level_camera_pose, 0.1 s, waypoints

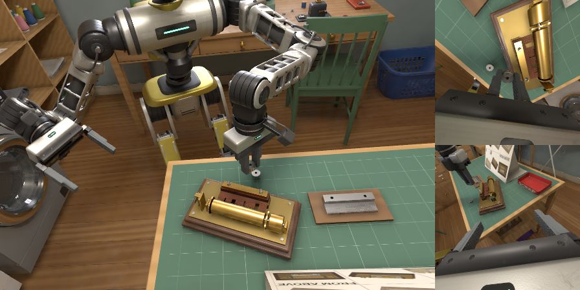R -328 436 404, 78 50 -38, -43 0 -90, 110. L 31 491 427, 0 100 -1, -79 -1 -61, 23. Base. Camera 1413, -7 70 71, 100 10 0
R418609351578550462457500410110 L508623357500600499421499439023 B500500500

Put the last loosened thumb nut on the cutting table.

L523630362499600500424499436014
